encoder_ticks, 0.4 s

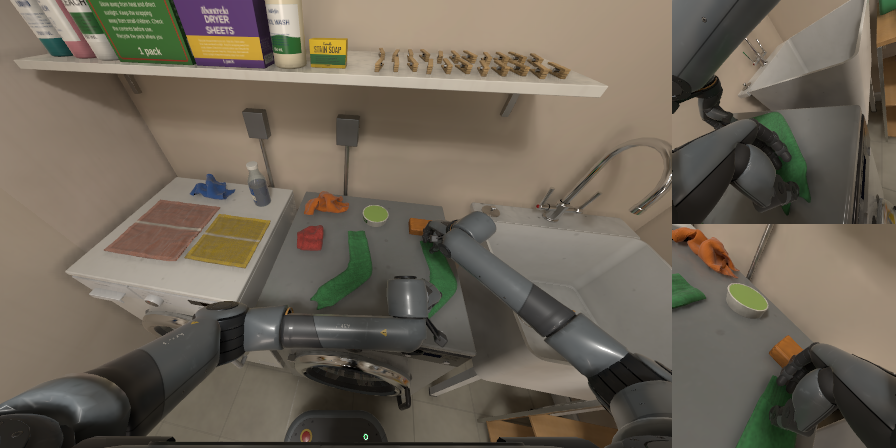R joints 17 51 -29 96 33 -53 34, 618 -324 876, 1 1 -100, 100 2 1, 28, tips 17 25 123, 26 69 124, 6 69 124, -15 69 121. L joints 42 7 -79 97 15 -66 47, 387 -226 876, 0 1 -100, -64 77 1, 28, tips 17 -25 124, 26 -69 125, 6 -69 124, -15 -69 121. Torso joints 721. Base. Head 0 46. Camera 131 0 1477, 70 0 -72, 0 -100 0
2241,2625,1714,3140,2428,1441,2430,28,17,25,123,26,69,124,6,69,124,-15,69,121,2525,2132,1150,3151,2221,1293,2586,28,17,-25,124,26,-69,125,6,-69,124,-15,-69,121,721,0,0,2048,2049,2569

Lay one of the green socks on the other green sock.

2241,2622,1712,3135,2425,1445,2429,28,17,25,123,26,69,125,6,69,124,-15,69,121,2523,2129,1148,3143,2217,1300,2587,28,16,-25,123,25,-69,124,6,-69,124,-15,-69,121,721,0,0,2048,2049,2569
